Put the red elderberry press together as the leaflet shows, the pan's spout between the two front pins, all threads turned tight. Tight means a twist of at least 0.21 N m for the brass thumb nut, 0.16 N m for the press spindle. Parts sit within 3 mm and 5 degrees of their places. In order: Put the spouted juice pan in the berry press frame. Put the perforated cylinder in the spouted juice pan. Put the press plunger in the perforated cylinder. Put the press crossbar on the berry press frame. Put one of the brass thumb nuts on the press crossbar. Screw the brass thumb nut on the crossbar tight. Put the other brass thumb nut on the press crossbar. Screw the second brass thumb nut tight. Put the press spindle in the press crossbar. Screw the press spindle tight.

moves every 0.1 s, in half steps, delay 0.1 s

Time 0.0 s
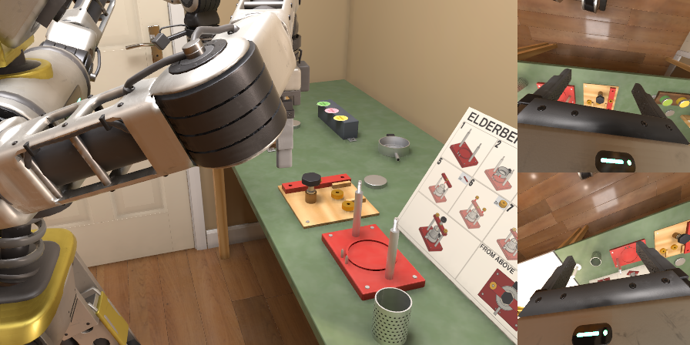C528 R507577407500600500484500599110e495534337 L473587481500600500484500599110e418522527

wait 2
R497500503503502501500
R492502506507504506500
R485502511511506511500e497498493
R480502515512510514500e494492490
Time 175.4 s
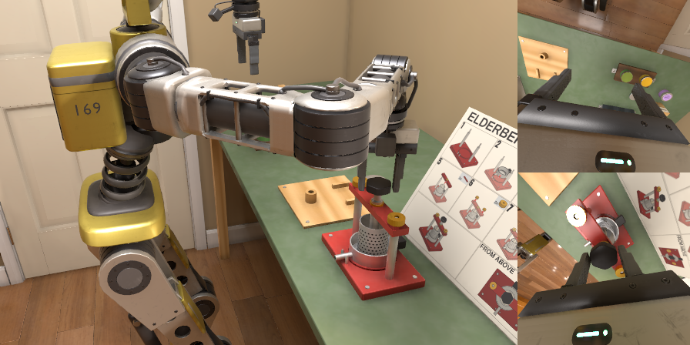C528 R555615441500600500599500487069e523557377 L491587554500600500471500596110e430522591

hold
R501486497
R502462495
R507438486
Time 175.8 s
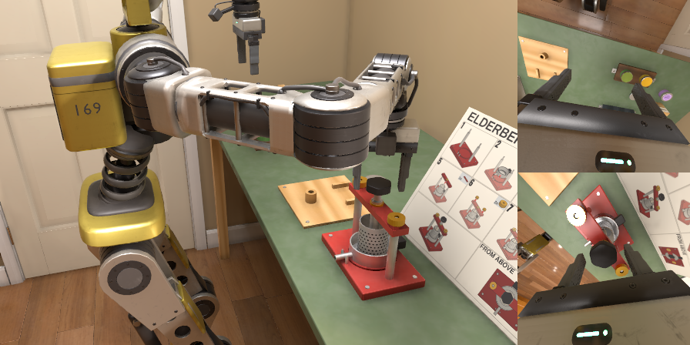C528 R555613441500600500599500487069e523557377 L491587554500600500471500596110e430522591

R513424475
R521420461
R526426448
R531440435
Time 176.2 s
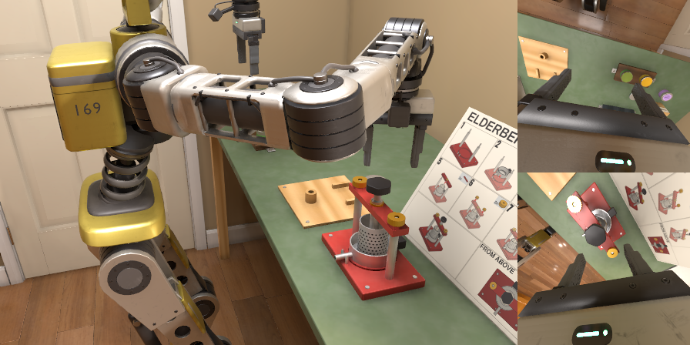C528 R558597434500600500599500487069e521553374 L491587554500600500471500596110e430522591

R536458426e481484482
R534474431
R528490447
R518500466
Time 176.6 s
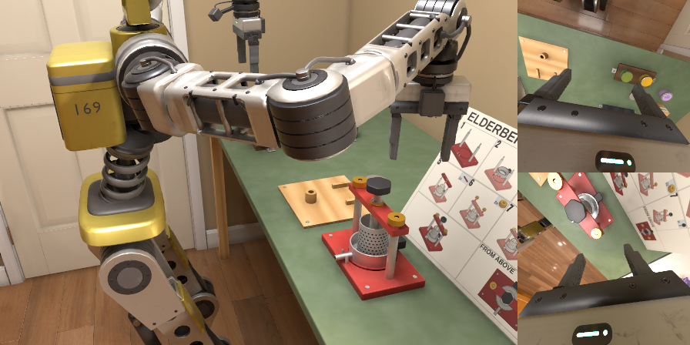C528 R565589420500600500599500487069e516550370 L491587554500600500471500596110e430522591

R510504483
hold
R501502497
hold
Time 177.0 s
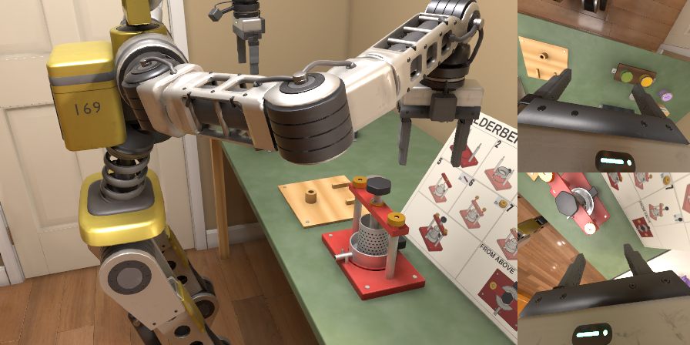C528 R567590417500600500599500487069e516551369 L491587554500600500471500596110e430522591

hold
hold
hold
hold
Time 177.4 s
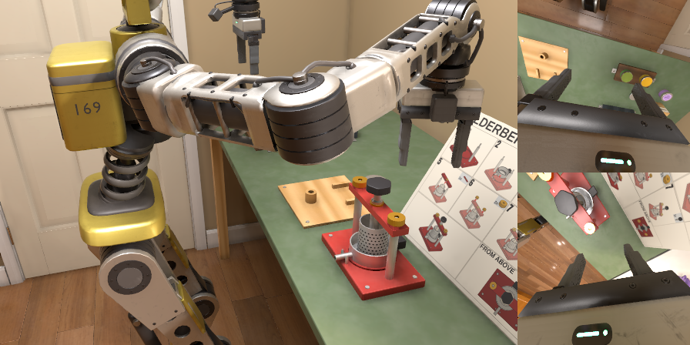C528 R567590417500600500599500487069e515551369 L491587554500600500471500596110e430522591

hold
hold
hold
hold
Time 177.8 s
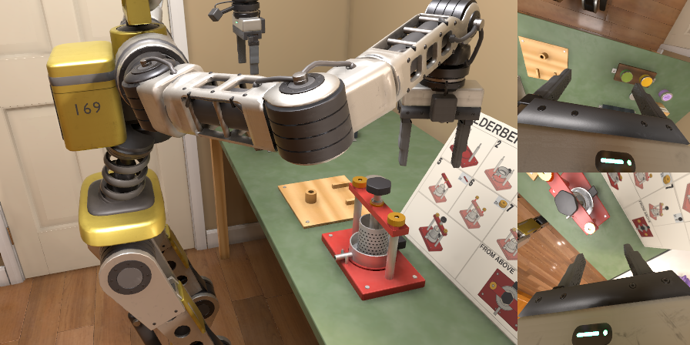C528 R567590417500600500599500487069e515551369 L491587554500600500471500596110e430522591

done
